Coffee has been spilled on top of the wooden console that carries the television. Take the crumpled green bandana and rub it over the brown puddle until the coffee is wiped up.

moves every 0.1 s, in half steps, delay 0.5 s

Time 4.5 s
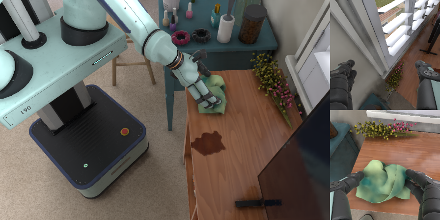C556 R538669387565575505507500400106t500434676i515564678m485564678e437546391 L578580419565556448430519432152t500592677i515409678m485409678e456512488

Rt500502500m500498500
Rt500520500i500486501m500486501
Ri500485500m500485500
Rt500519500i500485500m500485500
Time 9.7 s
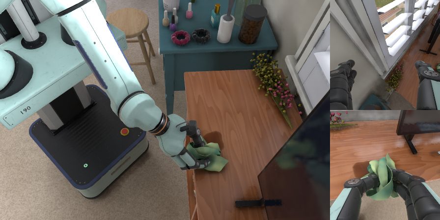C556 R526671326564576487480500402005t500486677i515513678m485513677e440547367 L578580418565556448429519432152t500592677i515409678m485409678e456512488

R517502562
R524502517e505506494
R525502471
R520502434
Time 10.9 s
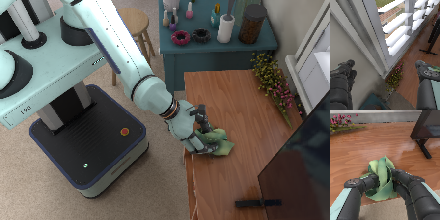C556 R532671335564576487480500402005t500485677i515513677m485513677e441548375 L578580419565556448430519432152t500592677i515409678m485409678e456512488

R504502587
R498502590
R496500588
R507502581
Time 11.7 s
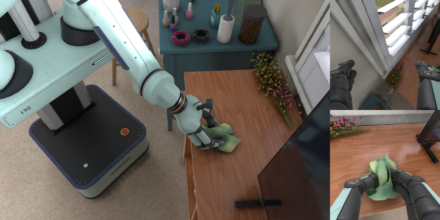C556 R537671344564576487480500402005t500486677i515513677m485513677e442550376 L578580419565556448430519432152t500592677i515409678m485409678e456512488

R509500417
R504500410
R502500410
R493500421e491500418
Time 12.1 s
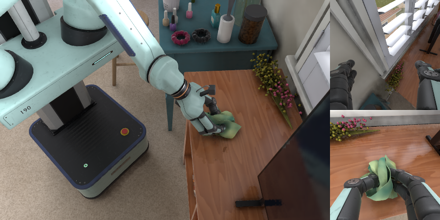C556 R541671352564576487480499402004t500486677i515513677m485513677e442551385 L578580419565556448430519432152t500592677i515409678m485409678e456512488

R485500440e490496443
R477500487
R476500534 L500500502
R482500568
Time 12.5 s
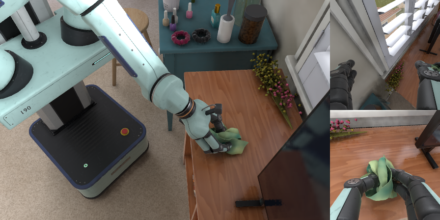C556 R543671335564576487480500402004t500485677i515513677m485512677e443552369 L578580419565556448430519432152t500592677i515409678m485409678e456512488

R490500585
R496502592
R496502590
R485502579
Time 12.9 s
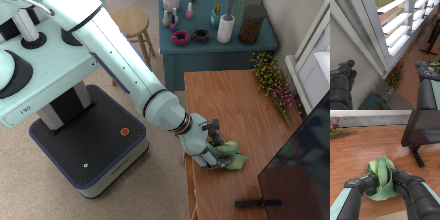C556 R539671327564576487481500402004t500486677i515513677m485513677e442551358 L578580418565556448429519432152t500592677i515409678m485409678e456512488

R473502557
R468502513e489492525
R472502467e496490479
R484502432
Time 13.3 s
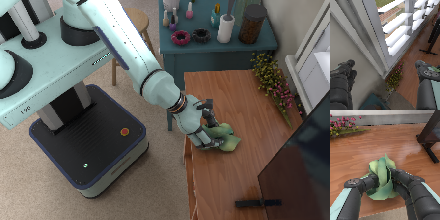C556 R537671344564576487481500402004t500486677i515513677m485513677e442550376 L578580419565556448429519432152t500592677i515409678m485409678e456512488

R495500417
R504500412
R502500412
R491500420
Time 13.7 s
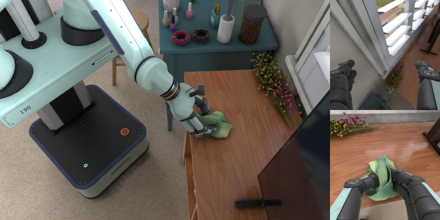C556 R532671351564575487480499402004t500485677i515513677m485513677e440549389 L578580419565556448430519432152t500592677i515409678m485409678e456512488

R480500441
R473500487
R472502533
R480500568e496492568
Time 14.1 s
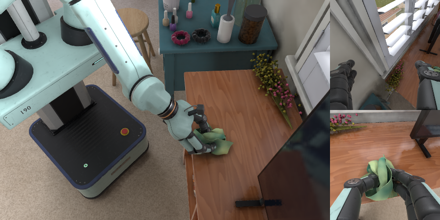C556 R531671335564576487480500402004t500485677i515513677m485512677e441548376 L578580419565556448430519432152t500592677i515409678m485409678e456512488

R490502585
R496502590
R496502590
R497502580
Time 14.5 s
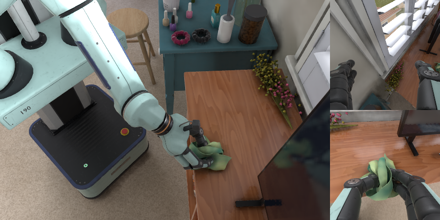C556 R527671327564576487481500402004t500486677i515513677m485513677e440547366 L578580418565556448429519432152t500592677i515409678m485409678e456512488

R499502564
R500502538 L500500498
R500502516
hold
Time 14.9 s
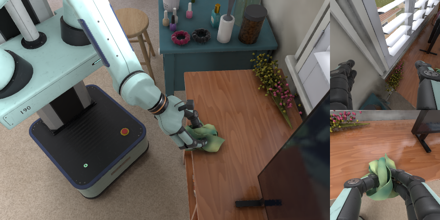C556 R525671343564576487480500402004t500486677i515513677m485513677e439546382 L578580419565556448429519432152t500592677i515409678m485409678e456512488

hold
hold
R506482515
R511462527
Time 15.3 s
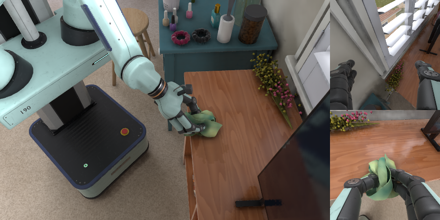C556 R525671354564576487480499402004t500486677i515513677m485513677e437547394 L578580419565556448430519432152t500592677i515409678m485409678e456512488

R521450547500494500500
R526452559500488500500
R532468572500478500500e487478470
R535486578502470500500e501492460
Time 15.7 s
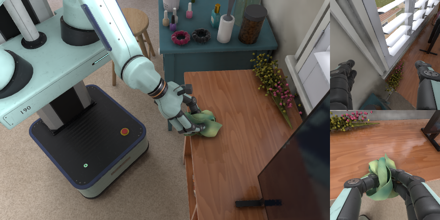C556 R525671354564576487480499402004t500486677i515513677m485513677e437547394 L578580419565556448430519432152t500592677i515409678m485409678e456512488

R534500572502470500500e510504461
R529508562502474498500e516510470
R521522549500484498500e519520494
R514534534e522530519
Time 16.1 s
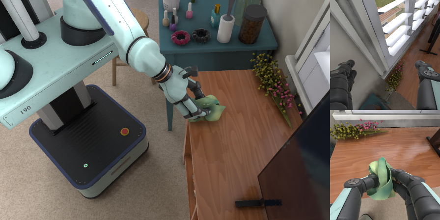C556 R529661365565576491486499401004t500486677i515513677m485513677e433541394 L578580419565556448430519432152t500592677i515409678m485409678e456512488

R509540527e521534531
R508534519e517530530
R503522510e510520519
Re503508508
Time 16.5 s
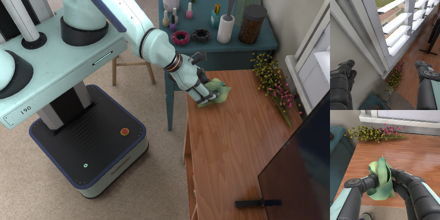C556 R536662379566575504506500400004t500485677i515513677m485512677e434541387 L578580419565556448430519432152t500592677i515409678m485409678e456512488

hold
hold
hold
Rt500500499i500502501m500502502
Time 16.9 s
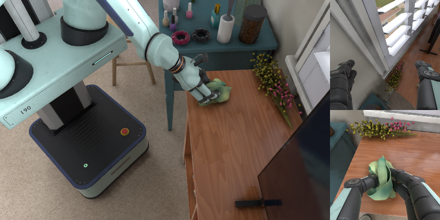C556 R538669384565575504507500400004t500485677i515513677m485512677e438547392 L578580419565556448430519432152t500592677i515409678m485409678e456512488

R500500500t500494500i500506501m500507502
R500498500t500490500i500511501m500511501
Rt500486500i500514500m500514500
R500496498t500486499i500513499m500513499
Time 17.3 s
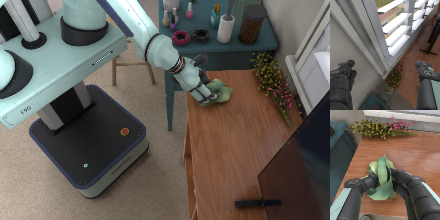C556 R538670384566575504507500400004t500485677i515513677m485512677e438548393 L578580419565556448429519432152t500592677i515409678m485409678e456512488

Rt500490500i500510500m500510500
R500496500t500492500i500509500m500509500
R498494500t500492500i500509500m500509500
R488476499t500490500i500511500m500511500
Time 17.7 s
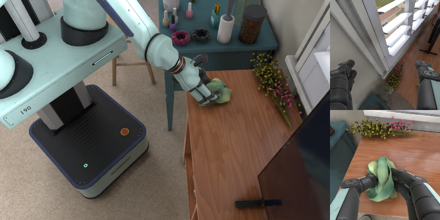C556 R538669384566575504507500400020t500478677i515520678m485520678e438548393 L578580419565556448430519432152t500592677i515409678m485409678e456512488

R474452497t500489500i500511500m500511500
R462428498t500489500i500512500m500512500 L498498500
R454416497t500489500i500512500m500512500
R450412494t500488500i500512500m500512500
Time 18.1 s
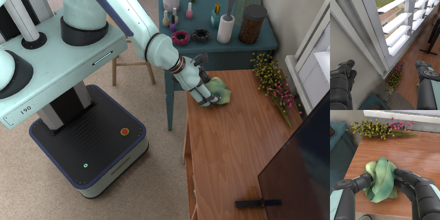C556 R538669384566575504507500400046t500465676i515533678m485533678e438547392 L578580419565556448430519432152t500592677i515409678m485409678e456512488

R452414495t500488500i500512500m500512500
R460428496t500488500i500512500m500512500
R472446497t500490500i500510500m500510500
R484472498
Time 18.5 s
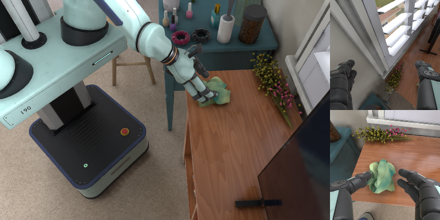C556 R533658384566575504507500400072t500452676i515547678m485547678e432539391 L578580419565556448429519432152t500592677i515409678m485409678e456512488

hold
hold
hold
hold
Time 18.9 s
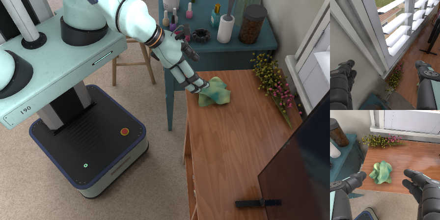C556 R523641383566575504507500400101t500437677i515561678m485561678e418525385 L578580419565556448429519432152t500592677i515409678m485409678e456512488

hold
hold
hold
hold
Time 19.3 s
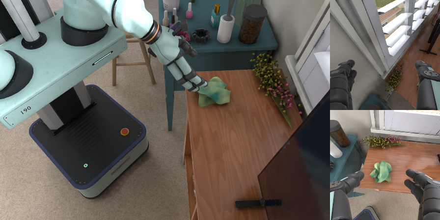C556 R522639383566575504507500400109t500433677i515565678m485565678e415523382 L578580419565556448429519432152t500592677i515409678m485409678e456512488

hold
hold
hold
hold
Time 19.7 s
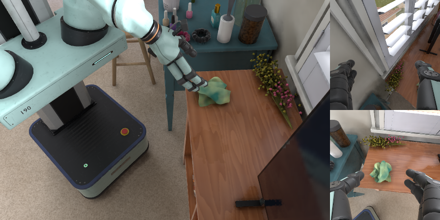C556 R522639383566575504507500400109t500433677i515565678m485565678e415523382 L578580419565556448430519432152t500592677i515409678m485409678e456512488

hold
hold
hold
hold
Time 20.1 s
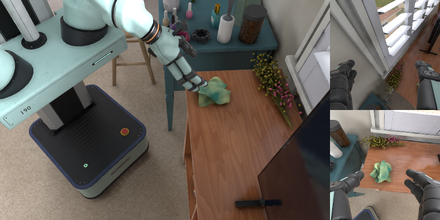C556 R522639383566575504507500400109t500433677i515565678m485565678e415523382 L578580419565556448430519432152t500592677i515409678m485409678e456512488

hold
hold
hold
hold
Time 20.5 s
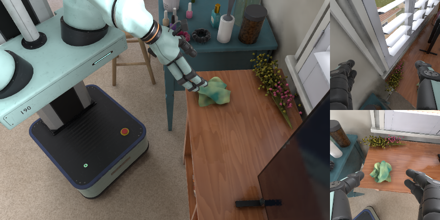C556 R522639383566575504507500400109t500433677i515565678m485565678e415523382 L578580419565556448430519432152t500592677i515409678m485409678e456512488

done
